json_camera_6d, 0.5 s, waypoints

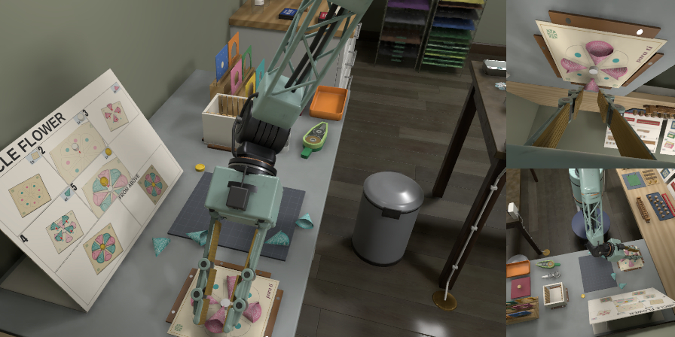R -61 241 688, -23 94 -26, 96 18 -22, 38. Camera 666, 1 -78 -62
{"arm": {"position": [-0.061, 0.241, 0.688], "rotation": [0.157, 0.299, 0.941, 0.960, 0.179, -0.217], "gripper": 0.038}}

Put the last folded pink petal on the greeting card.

{"arm": {"position": [-0.062, 0.255, 0.699], "rotation": [0.170, 0.298, 0.939, 0.953, 0.194, -0.234], "gripper": 0.048}}
